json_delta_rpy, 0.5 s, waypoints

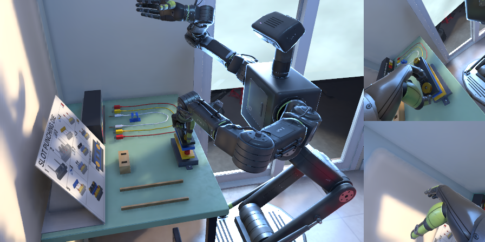R 469 -206 564, 85 51 17, 51 -86 2, 96, tips 15 -12 123, 21 106 124, 4 106 125, -13 107 122, -28 104 102. L 376 22 131, 0 1 -100, 2 100 1, 39, tips 15 -19 124, 23 -74 125, 6 -72 126, -10 -41 62, -21 -39 57. Camera 607 1002 815, -18 -83 -52, -98 21 0

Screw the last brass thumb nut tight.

{"right": {"position": {"x": -1.2, "y": 0.1, "z": 0.4}}, "left": {"position": {"x": -1.5, "y": -1.0, "z": 0.9}, "rotation": {"roll": -0.2, "pitch": 0.0, "yaw": 28.6}, "grip": 0.37, "thumb": {"thumb_x": 0.6, "thumb_y": -1.6, "thumb_z": 0.0}, "index": {"index_x": 0.6, "index_y": 2.0, "index_z": 0.0}, "middle": {"middle_x": 0.2, "middle_y": 0.6, "middle_z": 0.0}, "ring": {"ring_x": 0.0, "ring_y": 0.2, "ring_z": 3.3}, "little": {"little_x": 0.0, "little_y": 0.0, "little_z": 2.0}}}
